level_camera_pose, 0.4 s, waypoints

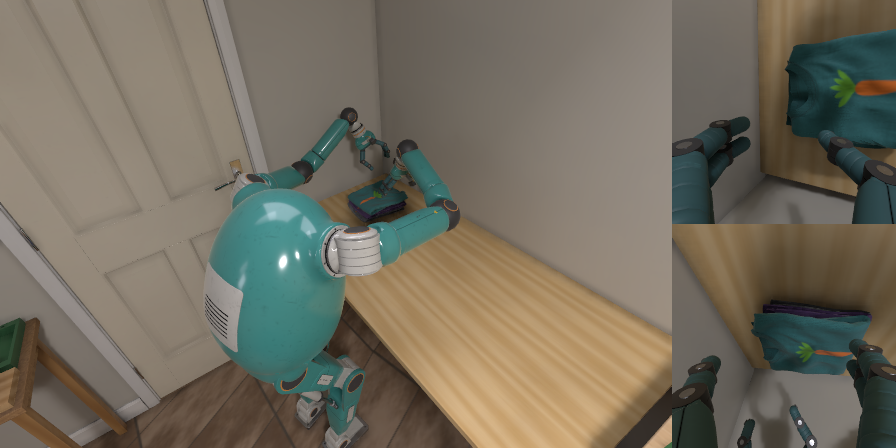R 157 734 1230, -9 86 51, -87 17 -45, 126, tips 0 -76 145, 12 74 146, -12 74 146. L 100 705 1396, 46 89 -2, -81 41 -42, 70, tips 0 44 146, 12 -43 147, -12 -43 146. Base. Camera 1654, -7 59 80, 99 12 0
R539683557491586551413517455126t500500500i500500500m500500500 L525676599546589498419541458070t500500500i500500500m500500500 B500500500

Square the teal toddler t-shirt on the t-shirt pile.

R535702551463556574411502454126i500499500 L525676599546589498419541458071
